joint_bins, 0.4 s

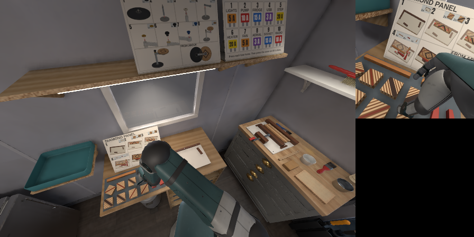R joints -67 63 110 -37 43, 245 520 131, -29 38 -88, 83 55 -3, 40, tips 15 9 125, 15 84 126, 6 43 74. Torso joints 904. Base. Camera 20 191 1009, 69 15 -70, 21 -98 0

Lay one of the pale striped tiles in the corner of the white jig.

105 128 125 128 141 115 129 129 127 128 128 127 128 128 128 128 128 128 128
